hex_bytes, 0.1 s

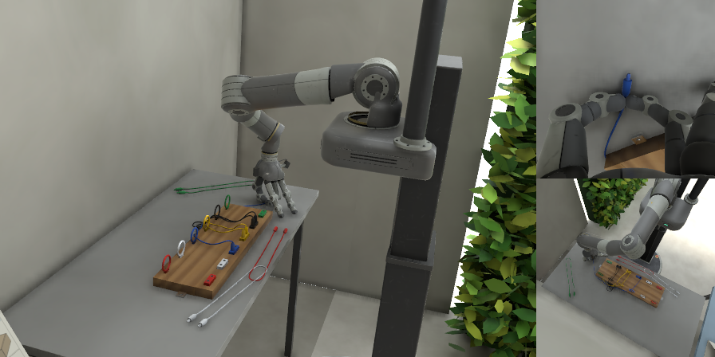R 41 847 1899, 0 100 0, 62 0 -79, 0, tips 0 -12 158, 30 124 158, 0 8 161, -30 123 159. Base. Camera 851, 2 37 93, 100 -6 0

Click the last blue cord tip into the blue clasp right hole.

8018007F5800800800FFF8008437CB8007E180D80078F7A58007E1817800800800
